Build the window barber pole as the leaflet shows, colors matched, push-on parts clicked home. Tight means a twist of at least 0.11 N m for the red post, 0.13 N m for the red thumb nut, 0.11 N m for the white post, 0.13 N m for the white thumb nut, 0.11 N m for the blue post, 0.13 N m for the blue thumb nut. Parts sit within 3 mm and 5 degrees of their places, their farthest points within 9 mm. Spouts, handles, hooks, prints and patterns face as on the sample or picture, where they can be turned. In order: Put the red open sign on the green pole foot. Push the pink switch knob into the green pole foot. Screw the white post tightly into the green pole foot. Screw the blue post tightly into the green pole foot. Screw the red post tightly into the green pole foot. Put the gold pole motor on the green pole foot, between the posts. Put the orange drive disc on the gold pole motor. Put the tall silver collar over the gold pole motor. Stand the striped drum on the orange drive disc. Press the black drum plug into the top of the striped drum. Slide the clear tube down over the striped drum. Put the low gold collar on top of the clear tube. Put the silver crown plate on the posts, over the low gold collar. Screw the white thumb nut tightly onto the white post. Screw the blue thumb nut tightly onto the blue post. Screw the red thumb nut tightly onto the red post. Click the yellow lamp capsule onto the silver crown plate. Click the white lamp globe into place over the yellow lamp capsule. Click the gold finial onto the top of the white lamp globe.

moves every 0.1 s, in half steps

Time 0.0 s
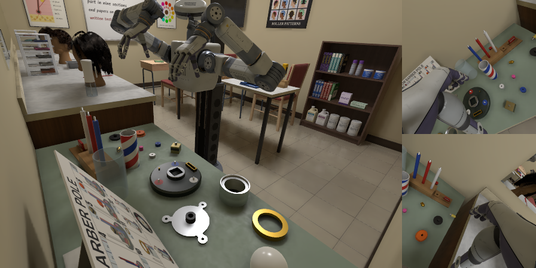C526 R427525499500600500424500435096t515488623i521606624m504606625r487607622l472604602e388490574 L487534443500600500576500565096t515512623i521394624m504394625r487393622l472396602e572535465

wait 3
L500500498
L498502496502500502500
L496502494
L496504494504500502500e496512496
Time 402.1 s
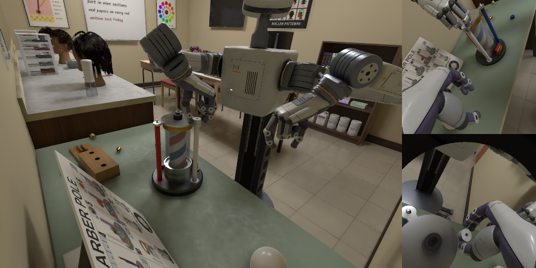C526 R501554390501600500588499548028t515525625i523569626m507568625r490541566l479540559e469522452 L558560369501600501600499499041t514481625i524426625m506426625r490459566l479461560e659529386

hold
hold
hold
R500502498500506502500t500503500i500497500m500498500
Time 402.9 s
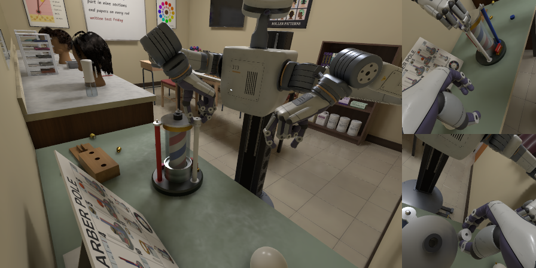C526 R501554390499600500591500542021t514528625i524564626m507564625r490541566l479540559e466519454 L558560369501600501600499499041t514481625i524426625m506426625r490459566l479461560e659530386

R500500500500572500500t501503499i500498499m499500500
R498500500498594500500t502511498i500496499m499499499r500500499l500500499
R498500500498610500500t502516496i499493499m499496498r500500497l500500497e422486584
R500498502498616500500t502518495i498491498m500493497
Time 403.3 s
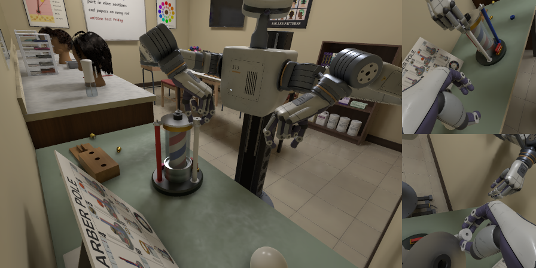C526 R501554390499600501599502489018t514529625i524562626m506563625r490541566l479540559e452518467 L558560369501600501600499499041t514481625i524426625m506426625r490459566l479461560e659530386

R502498500498614498500r500500497e454444581
R502500500498606498500t503516495i498490497m500492497r500500497l501501498
R500498500498600500500r500500497l501501498
R500498500498594500500r500500497l501501498e521402535
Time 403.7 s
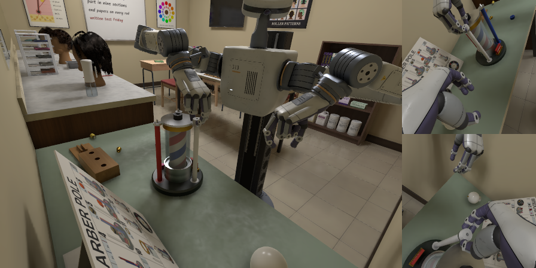C526 R501554390499600501564501423017t513530624i524562626m506562625r490540562l479540556e447505480 L558560369501600501600499499041t514481625i524426625m506426625r490459566l479461560e659530386

R502498500498592500500r500500497l500500498
R502498500498590500500t503513497i499492498m500494498l500500498
R502498500500592500500m500495498r500501497l500500498
R502498498500594500500t504514496i499491497m500494497l500501498e583420478
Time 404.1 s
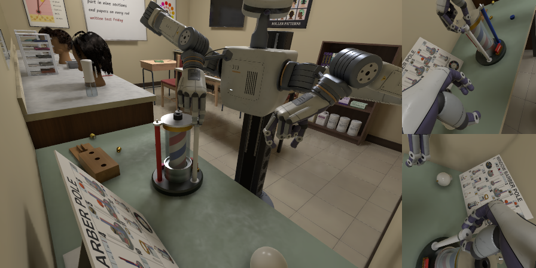C526 R501554390500600500498500400017t513530625i524562626m506563625r490541558l479541553e457486482 L558560369501600501600499499041t514481625i524426625m506426625r490459566l479461560e659530386

R502500498500602500500t504516495i498491497m500493497
R502500500500608502500t504517495i498490497m500492497r499501499
R500498500500614502500i498491497e604466443
R502498498500616502500r500501499e578504430
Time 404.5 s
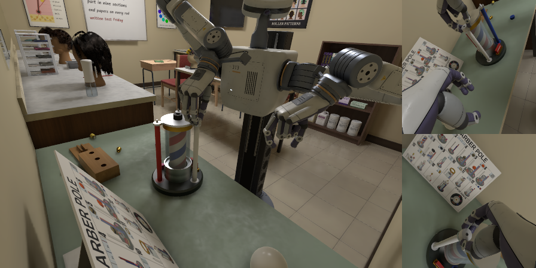C526 R501554390500600500439500421017t514530625i524562626m507562625r490542557l478542551e475475474 L558560369501600500600499499041t514481625i524426625m506426625r490459566l479461560e659530386

R502498498500618500500e542552417
R502500498500618500500e514590412
R502498498500616500500e510608414
R502498500502618500500e518610420
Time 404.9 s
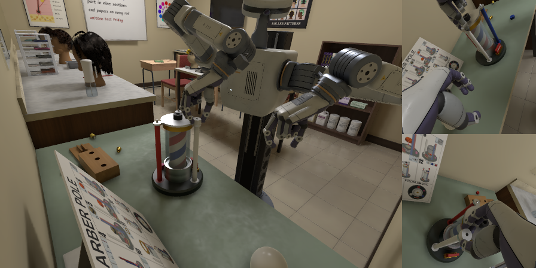C526 R501554390499600499400499500017t513530625i524561626m507562625r490542556l478542551e481489457 L558560369501600500600499499041t514481625i524426625m506426625r490459566l479461560e659530386

R500500500502604500500e536570443
R502500500502582500500e549522467
R502498500500552500500e542496485
R502498500500526498500
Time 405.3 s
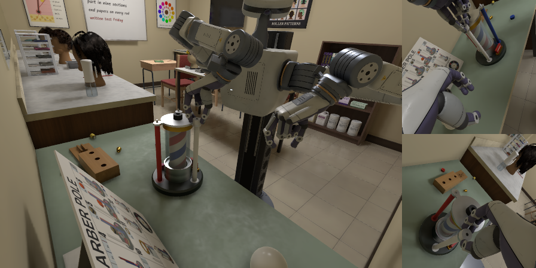C526 R501554390498600499416499554017t513530625i524561626m507562625r490542556l478542551e488497450 L558560369501600500600499499041t514481625i524426625m506426625r490459566l479461560e659530386

R500498500
hold
hold
R500498500502488498500t504513497i498493498m499494498
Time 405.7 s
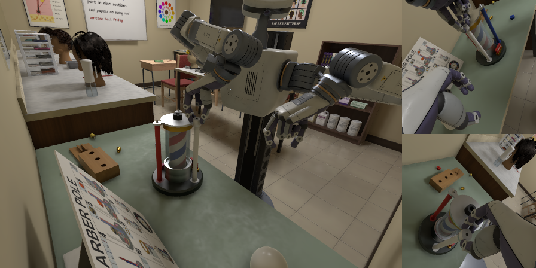C526 R501554390498600499418499557017t513530625i524561626m507562625r490542556l478542551e489497449 L558560369501600501600499499041t514481625i524426625m506426625r490459566l479461560e659530386

R500500502502472498500t501504499i499498499m500498499e476506505
R500500502502438498500t500499500i500501500m500501500e450508517
R500500502504408498500t499497500i500503500m501504500e429512526
R500500500502390498500t499495500i500505500m500505500
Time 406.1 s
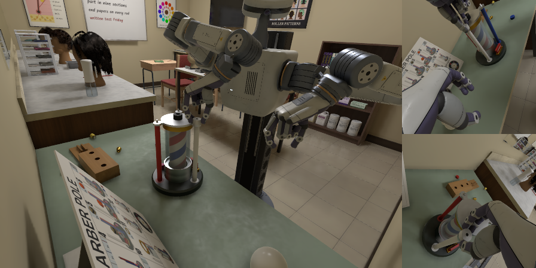C526 R500554390499600500402499522021t514528625i524563626m506564626r490542556l478542551e480498453 L558560369501600501600499499041t514481625i524426625m506426625r490459566l479461560e659530386

R502500500502386498500t500495500i500507500m500506500r500500503l500499501e425486552
R502498500500386500500t501498500i500504500m500503500r500499504l500498505
R502500502500386500500r500498507l500499504
R500502502502388498500l500499503
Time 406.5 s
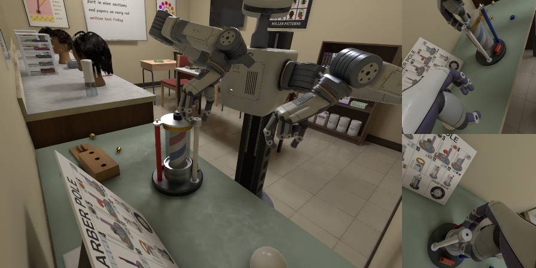C526 R501554390499600500411499454030t514524625i524569626m507569626r490542560l478540554e465497464 L558560369501600501600500499041t514481625i524426625m506426625r490459566l479461560e659529386

R498502500502386498500r500499505l500500502
R498500500500386498500r500500502
R500500502500388500500t501501500r500500502l500500502e434550556
R500500500500390500500
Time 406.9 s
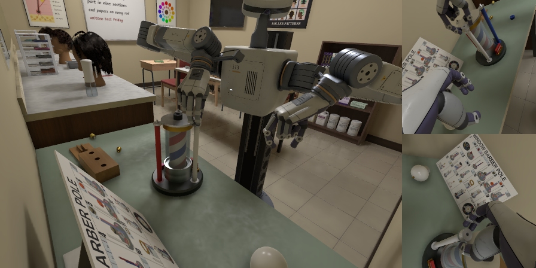C526 R501554390499600501481500402029t514524625i524569626m507569626r490540565l478540557e449505476 L558560369501600501600499499041t514481625i524426625m506426625r490459566l479461560e659529386

R500500498500398498500l500500502
R498502498502402496500l501499502
R498502500502404498500e490554494
R498502500500402498500e505546476
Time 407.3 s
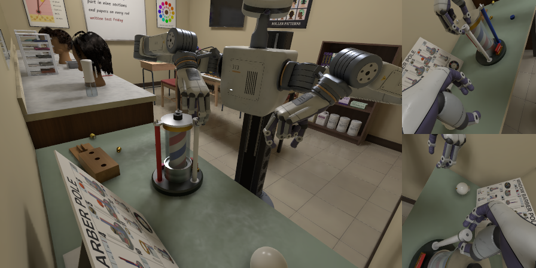C526 R501554390499600501548501413029t515525625i524569626m507569626r490540566l479539560e444517479 L558560369501600501600499499041t514481625i524426625m506426625r490459566l479461560e659529386

R500500498500396500500
R500500498500392500500
R502502500500388500500
R500502500500386500500e566512420
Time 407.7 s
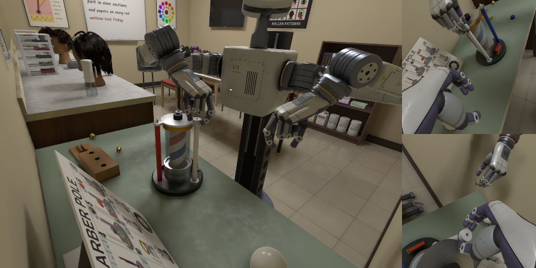C526 R501554390499600500595501468029t515525625i524569626m507569626r490540566l479539560e450526468 L558560369501600500600499499041t514481625i524426625m506426625r490459566l479461560e659530386

R500500500500384500500
R502500500500392500500e588484422
R502500500502412500500e580470442
R500498500502440502500e559464464
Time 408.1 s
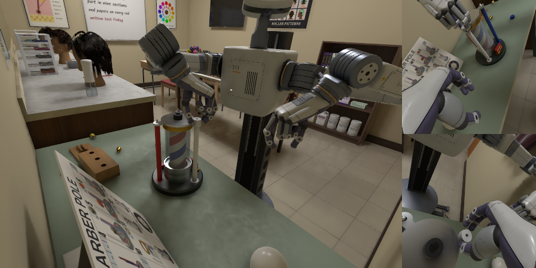C526 R501554390501600500594499534029t515525625i524569626m507569626r490540566l479539560e466524453 L558560369501600501600499499041t514481625i524426625m506426625r490459566l479461560e659530386

R498498500500468504500
hold
hold
hold
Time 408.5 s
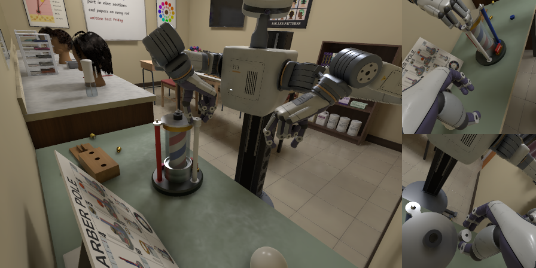C526 R501554390500600500585500552029t515525625i524569626m507569626r490540566l479539560e470521451 L558560369501600501600499499041t514481625i524426625m506426625r490459566l479461560e659529386

R500500500500508500500t500504500i500496500m500497500
R500500500500514500500t500507500i500493500m500494500e486490512
R500500500500522500500i500493500
R500500500500530500500t500501499i500493499m500494499e471488523
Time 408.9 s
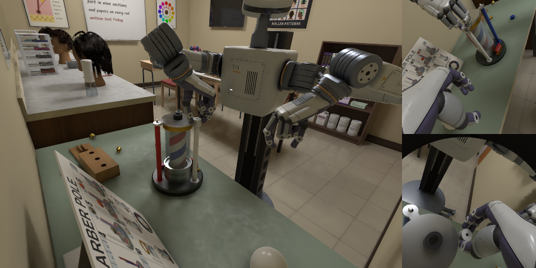C526 R501554390499600500589501545020t515528625i524563626m507564626r490540566l479539560e468519453 L558560369501600501600499499041t514481625i524426625m506426625r490459566l479461560e659529386

R502500502500550500500t500503499i499497499m500499499
R500500500500572500500t502512497i499495499m499496499r500500499l500500499
R498500500498596500500t503521494i498493497m499494497r500500497l500500497
R498500500498610500500t504526491i498490496m499491496l501500497
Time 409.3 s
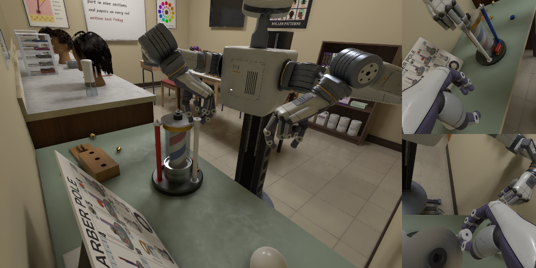C526 R501554390499600501600501499017t514530625i524562626m506562625r490540565l479539558e456519463 L558560369501600501600499499041t514481625i524426625m506426625r490459566l479461560e659529386

R500498502498608500500t503524492i498489496m500491496r500500497e438470582
R502498502498598498500t504522492i498488496r500500497l501501497
R502498500498584498500
R502498500498576500500r500500497l500500498e491438544
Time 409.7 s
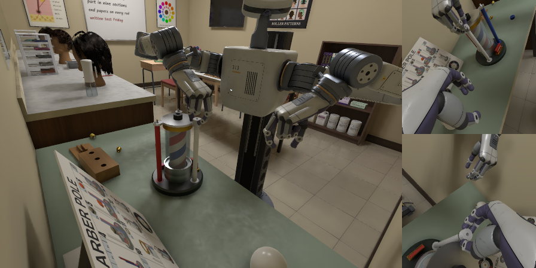C526 R501554390500600500577501436016t513531624i524561625m506562625r491540561l479540555e446512477 L558560369501600501600499499041t514481625i524426625m506426625r490459566l479461560e659530386

R502498500500574500500r499500497l500500498
R502498500500572500500
R502498500500570500500e528422517
R502498500498570502500t505522493m499490496r500501498l500501499
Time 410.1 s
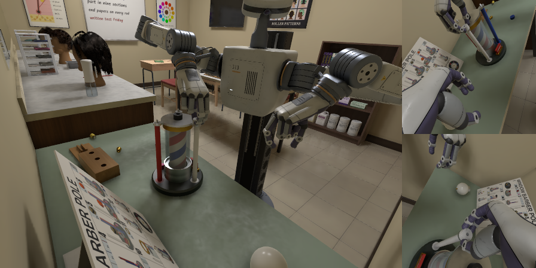C526 R501554390500600501536500407016t513531624i524562625m506563625r490540558l479540553e449497482 L558560369501600501600499499041t514481625i524426625m506426625r490459566l479461560e659529386

R502498500500570502500
R502498500500572502500
R500498498500572502500r500501499l500501499e564436484
R500498500500572502500
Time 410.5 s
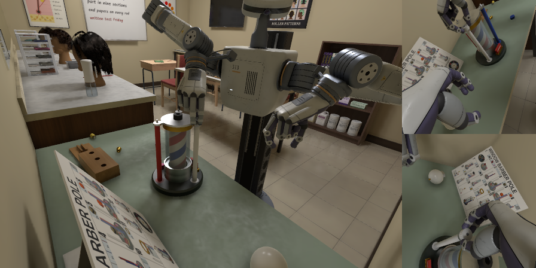C526 R501554390500600500493500400016t514531624i524562625m506563625r490541557l479541552e459483481 L558560369501600501600499499041t514481625i524426625m506426625r490459566l479461560e659530386

R500498500500572502500
R500498498500572502500r500502499e569462468
R500498498500572502500
R500498500500572502500
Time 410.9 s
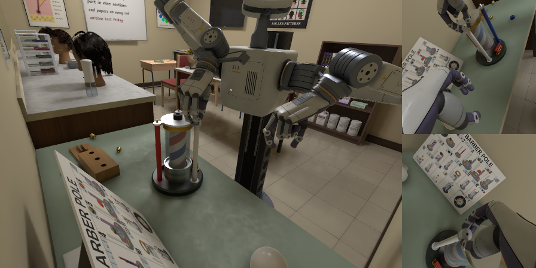C526 R501554390500600500441500419016t514531624i524562625m506562625r490543556l478541551e472476476 L558560369501600501600499499041t514481625i524426625m506426625r490459566l479461560e659529386

R500498500500572502500e553498459
R500498500500570500500e531522453
R500498500500570500500e511544446
R500498500500572500500e502560444
